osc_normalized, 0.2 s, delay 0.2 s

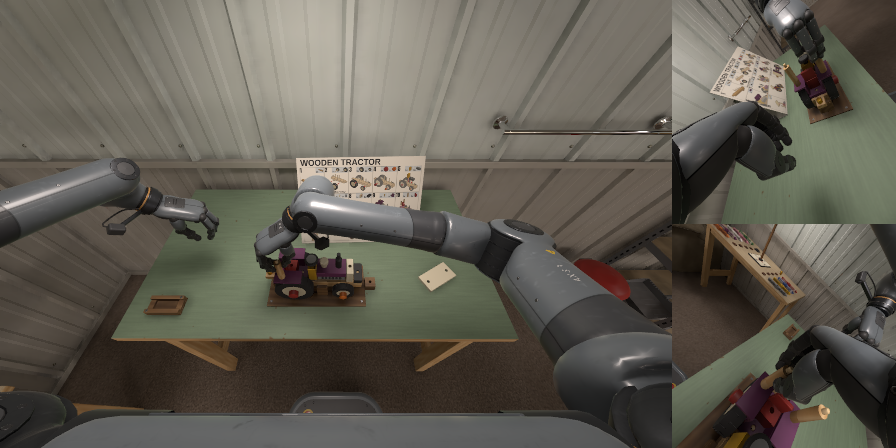R 429 146 1011, -2 3 -100, -23 97 4, 8, tips 17 34 123, 25 60 124, 6 55 124, -14 43 56. L 520 366 1013, 1 -1 -100, -34 94 -1, 15, tips 17 -31 124, 25 -63 124, 6 -62 124, -13 -40 67. Base. Head 0 50. Camera 126 0 1529, 64 0 -77, 0 -100 0

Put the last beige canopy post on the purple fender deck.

[0.000, 0.000, 0.000, 0.000, 0.000, 0.000, 1.00, 0.000, 0.000, 0.000, 0.000, 0.000, 0.000, 0.000, 0.000, 0.000, 0.000, 0.000, 0.000, 0.000, 0.000, 0.000, 0.000, 0.000, 0.000, 0.68, 0.000, 0.000, 0.000, 0.000, 0.000, 0.000, 0.000, 0.000, 0.000, 0.000, 0.000, 0.000, 0.000, 0.000, 0.000, 0.000, 0.000]
